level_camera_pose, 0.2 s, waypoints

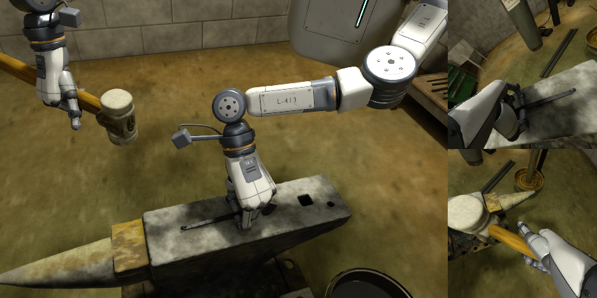R -244 430 522, 48 84 27, -42 49 -77, 0, tips 63 97 78, 21 32 76, 5 30 63, -11 29 57, -27 33 62. L 63 542 349, -4 100 -1, -50 -2 87, 0, tips 18 -35 106, 23 -55 108, 6 -45 63, -10 -43 56, -22 -42 50. Camera 539, 4 71 70, 100 -6 0
R439608381548584527458549423000t500500500i500500500m500500500r500500500l500500500 L516635337496600499450498587000t500500500i500500500m500500500r500500500l500500500

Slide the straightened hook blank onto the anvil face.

R439606380550583524460547422000t501499501i500498490m500503494r499503493l500501496 L516635338495600499450498587000t502491496i497509493r500501500
